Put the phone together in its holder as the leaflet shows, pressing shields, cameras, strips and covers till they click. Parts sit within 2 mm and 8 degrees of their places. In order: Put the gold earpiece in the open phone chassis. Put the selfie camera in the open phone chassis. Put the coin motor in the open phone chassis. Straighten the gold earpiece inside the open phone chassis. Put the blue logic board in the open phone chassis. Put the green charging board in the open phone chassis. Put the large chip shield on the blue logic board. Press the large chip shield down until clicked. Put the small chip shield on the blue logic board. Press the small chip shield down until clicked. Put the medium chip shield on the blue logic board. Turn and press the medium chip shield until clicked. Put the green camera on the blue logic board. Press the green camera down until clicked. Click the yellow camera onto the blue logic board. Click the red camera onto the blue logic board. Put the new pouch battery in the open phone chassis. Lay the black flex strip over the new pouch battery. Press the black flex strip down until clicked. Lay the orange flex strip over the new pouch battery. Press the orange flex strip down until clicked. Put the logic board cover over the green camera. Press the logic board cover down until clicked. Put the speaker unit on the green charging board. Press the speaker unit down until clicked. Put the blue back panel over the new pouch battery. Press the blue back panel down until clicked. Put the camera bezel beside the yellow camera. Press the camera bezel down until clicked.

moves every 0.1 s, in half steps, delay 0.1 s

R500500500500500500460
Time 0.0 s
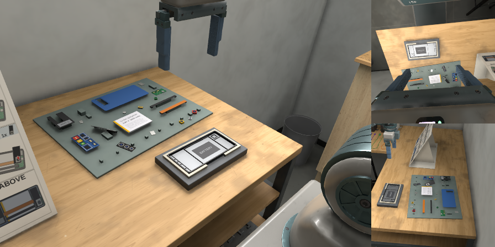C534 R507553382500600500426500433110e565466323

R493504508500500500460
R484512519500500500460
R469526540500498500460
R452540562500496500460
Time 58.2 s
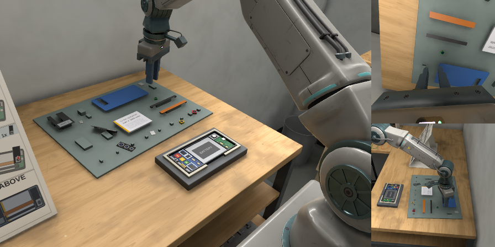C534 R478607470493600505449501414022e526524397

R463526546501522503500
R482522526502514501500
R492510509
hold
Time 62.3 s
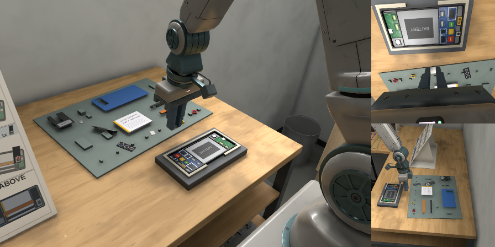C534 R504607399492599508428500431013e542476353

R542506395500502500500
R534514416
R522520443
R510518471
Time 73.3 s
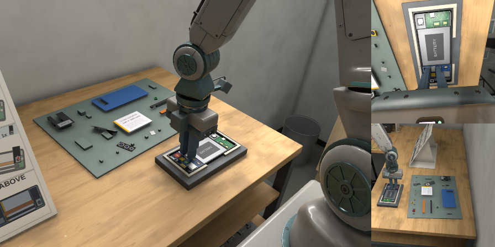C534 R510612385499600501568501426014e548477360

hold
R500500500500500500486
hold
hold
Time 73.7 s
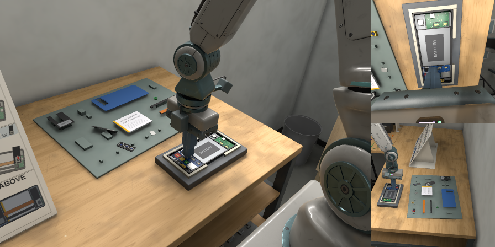C534 R510612385499600501568501426000e548477360

hold
R500502500
R500510500
R500518500
R501514498
R500514500
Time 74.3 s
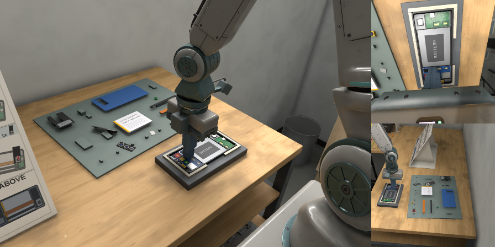C534 R510613385499600501568501426000e547477360

hold
hold
R500504500
R500494500
R496486502500496500500
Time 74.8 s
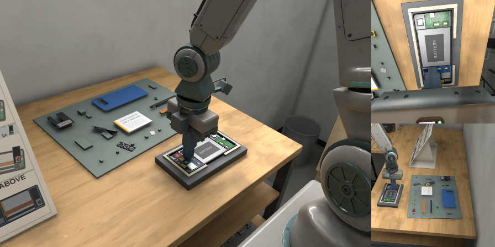C534 R510613385499600501568501426000e548477360

R493478508502488501500
R481478524503472502500
R469480540506456501517
R462488547509444501500
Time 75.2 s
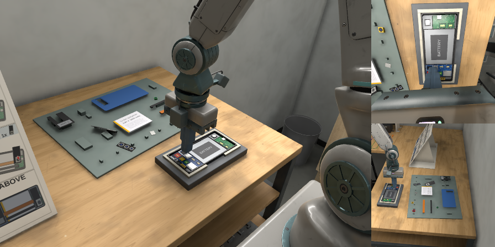C534 R507608389498600503578503437004e549477360

R460494548511438502500
R460498548511438502500
R460498548512438500500
R461500549513438498500
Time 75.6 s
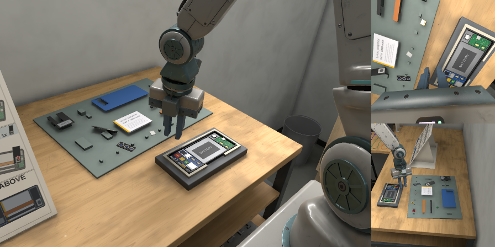C534 R499607399495599509597507478017e549480366

R460502548514438497500
R460508548514440497500
R461512546512444495500
R471518536509458496500
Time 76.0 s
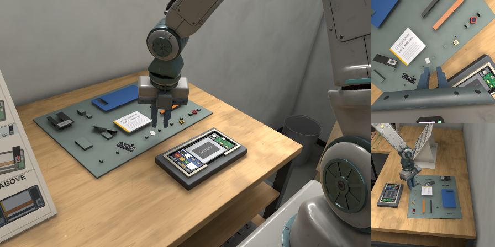C534 R490608409492598516597504524017e547485374

R481520524507472497500
R489514510504484500500
R495504504502494501500
hold
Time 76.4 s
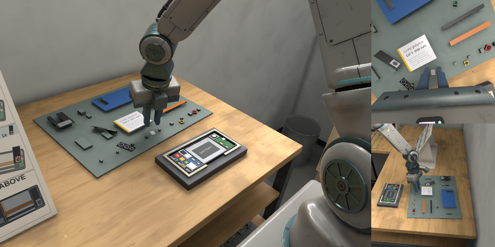C534 R486611414490598518591501542017e545488377

hold
hold
R499510502
R496520502
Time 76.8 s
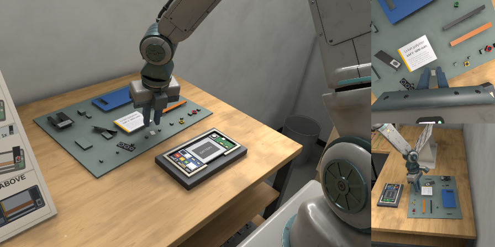C534 R486612414490598518591501542017e545489377

R495526504
R498522503501498498500
R499514502
R500504500500500500500
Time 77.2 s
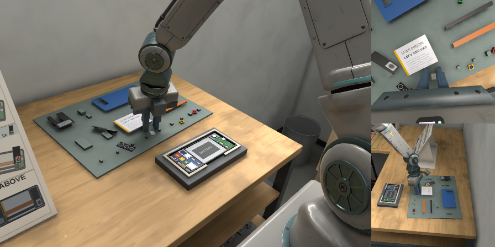C534 R486616414491598518590500543017e542491379

hold
R500502500500500500492
hold
hold
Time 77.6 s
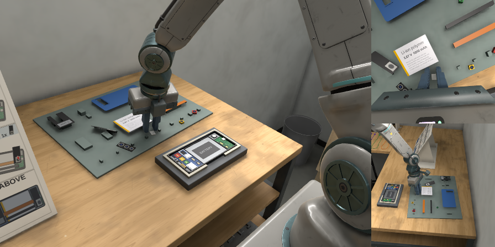C534 R485616414491598518590501543011e542491379

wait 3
R500494500
R500488500500502500500
R500482500499506502500
R502480497498514503500
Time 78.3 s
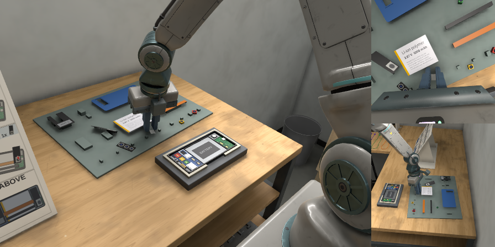C534 R485615414491598518591501542011e543490378

R508480491493530503500
R515480483491546504500
R518482478491558504500
R522488476489564503500
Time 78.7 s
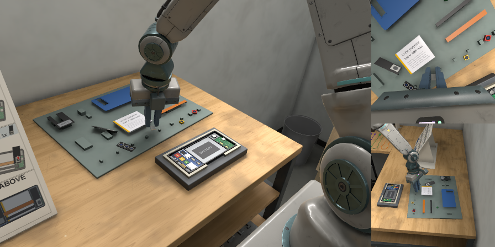C534 R488611412492599515598505517011e544487374

R522492476489566503500
R520494477489566503500
R519496476490566501500
R519498476490564501500
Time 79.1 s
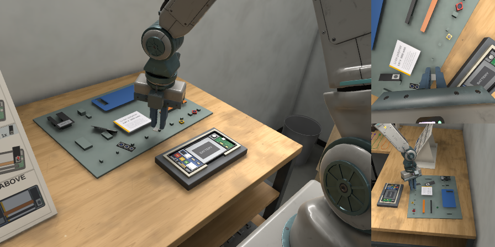C534 R492609407497599510594506468011e544484370

R520498477491566499500
R521498477492566498500
R518500478492566498500
R518500478493566496500
